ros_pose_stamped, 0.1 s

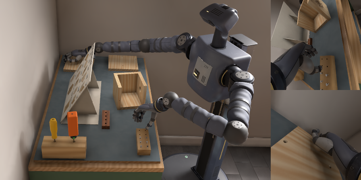R 604 -732 12, 38 -19 -90, 82 -39 43, 0, tips 54 89 71, 21 95 125, 4 93 125, -13 94 121, -29 88 110. L 485 82 99, 34 5 -94, -14 99 0, 47, tips 15 -16 124, 21 -78 126, 4 -77 126, -12 -78 121, -28 -80 109. Base. Camera 1117 1121 1093, -40 -73 -55, -90 43 8
right_pose: {position: {x: 0.6040, y: -0.7317, z: 0.0116}, orientation: {x: 0.825, y: 0.521, z: 0.114, w: 0.186}}
right_gripper: {position: 0.0000}
right_thumb: {thumb_x: 0.0535, thumb_y: 0.0888, thumb_z: 0.0713}
right_index: {index_x: 0.0209, index_y: 0.0947, index_z: 0.1254}
right_middle: {middle_x: 0.0040, middle_y: 0.0933, middle_z: 0.1253}
right_ring: {ring_x: -0.0127, ring_y: 0.0943, ring_z: 0.1212}
right_little: {little_x: -0.0291, little_y: 0.0883, little_z: 0.1096}
left_pose: {position: {x: 0.4855, y: 0.0820, z: 0.0988}, orientation: {x: -0.068, y: 0.983, z: 0.013, w: 0.172}}
left_gripper: {position: 0.0467}
left_thumb: {thumb_x: 0.0148, thumb_y: -0.0160, thumb_z: 0.1242}
left_index: {index_x: 0.0210, index_y: -0.0780, index_z: 0.1258}
left_middle: {middle_x: 0.0041, middle_y: -0.0775, middle_z: 0.1255}
left_ring: {ring_x: -0.0124, ring_y: -0.0782, ring_z: 0.1214}
left_little: {little_x: -0.0276, little_y: -0.0805, little_z: 0.1090}
base: {forward: 0.0000, left: 0.0000, turn_left: 0.000}

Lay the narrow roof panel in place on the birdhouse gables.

right_pose: {position: {x: 0.5770, y: -0.7101, z: 0.0094}, orientation: {x: 0.826, y: 0.521, z: 0.114, w: 0.184}}
right_thumb: {thumb_x: 0.0534, thumb_y: 0.0888, thumb_z: 0.0713}
right_index: {index_x: 0.0209, index_y: 0.0934, index_z: 0.1256}
right_middle: {middle_x: 0.0040, middle_y: 0.0938, middle_z: 0.1248}
right_ring: {ring_x: -0.0127, ring_y: 0.0933, ring_z: 0.1222}
right_little: {little_x: -0.0291, little_y: 0.0923, little_z: 0.1076}
left_pose: {position: {x: 0.4847, y: 0.0823, z: 0.0992}, orientation: {x: -0.068, y: 0.983, z: 0.013, w: 0.173}}
left_gripper: {position: 0.0471}
left_thumb: {thumb_x: 0.0150, thumb_y: -0.0158, thumb_z: 0.1242}
left_index: {index_x: 0.0210, index_y: -0.0781, index_z: 0.1258}
left_middle: {middle_x: 0.0042, middle_y: -0.0776, middle_z: 0.1255}
left_ring: {ring_x: -0.0124, ring_y: -0.0783, ring_z: 0.1214}
left_little: {little_x: -0.0275, little_y: -0.0805, little_z: 0.1088}
